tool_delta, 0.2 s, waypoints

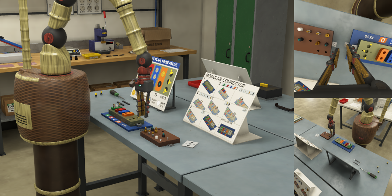R -16 625 2033, -1 100 1, -71 -2 70, 24. Base. Camera 725, 0 26 97, 100 0 0

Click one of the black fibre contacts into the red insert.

R512441506501500500500
